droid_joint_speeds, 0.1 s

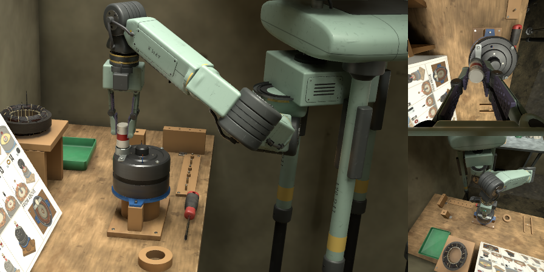R joints -58 110 59 111 58 109 50, 601 -22 227, 0 -1 -100, -91 40 0, 26. Torso joints 598. Base. Camera 953 1373 768, -34 -87 -36, -94 34 6

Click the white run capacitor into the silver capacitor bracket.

[-0.02, 0.00, -0.03, 0.01, -0.02, 0.01, -0.01, 1.00, 0.000, 0.000, 0.000, 0.00]
